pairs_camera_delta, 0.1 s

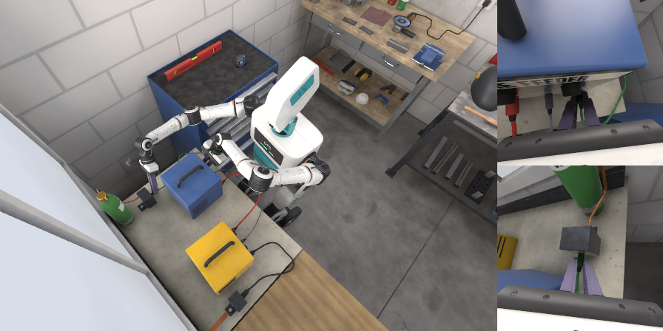R -471 127 1347, 3 88 47, -63 -35 69, 13. L -237 6 1430, -47 50 73, -67 -74 7, 13. Base. Camera 1314, 4 -48 -87

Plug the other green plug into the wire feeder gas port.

R: position x=-1 y=-2 z=+1 rotation rx=-0.4 ry=+0.0 rz=-0.1 grip=+15 | L: position x=-1 y=-2 z=+1 rotation rx=-0.5 ry=+0.2 rz=-0.1 grip=-13 | base forward=+0 left=+0 turn_left=+0.0
